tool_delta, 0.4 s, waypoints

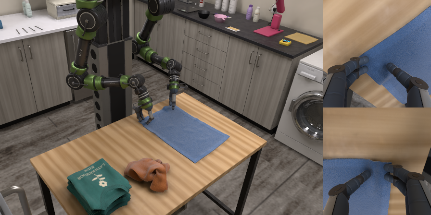R -44 1013 1375, -1 100 2, -75 -2 66, 27, tips 0 -22 145, 12 22 146, -12 22 146. L 118 1008 1535, 1 98 -19, 2 -19 -98, 37, tips 0 29 146, 12 -25 146, -12 -26 146. Base. Camera 1851, 3 56 83, 100 -5 0

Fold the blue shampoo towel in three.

R501500501500500500501t500501499i500499499m500500500 L505495504516500501505t500501500i500493502m500496501 B500499500
